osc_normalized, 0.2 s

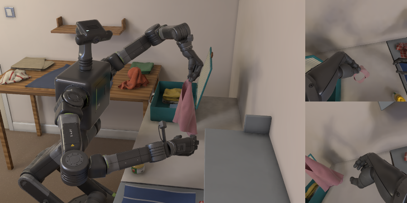R 518 -133 192, -7 95 -31, 100 8 1, 32, tips 15 23 124, 21 70 125, 4 70 125, -13 71 121, -28 73 109. L 505 90 373, -19 -40 -90, -88 -33 34, 0, tips 13 -48 124, 22 -50 126, 4 -52 128, -12 -47 122, -27 -49 109. Base. Camera 644 -1337 951, -20 88 -44, 98 22 0

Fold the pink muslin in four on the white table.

[0.000, 0.000, 0.000, 0.000, 0.000, 0.000, 0.34, 0.000, 0.000, 0.000, 0.000, 0.000, 0.000, 0.000, 0.000, 0.000, 0.000, 0.000, 0.000, 0.000, 0.000, 0.000, -0.004, -0.015, 0.021, -0.080, -0.026, 0.153, 1.00, 0.000, 0.000, 0.000, 0.000, 0.000, 0.000, 0.000, 0.000, 0.000, 0.000, 0.000, 0.000, 0.000, 0.000, 0.000, 0.000, 0.000, 0.000]
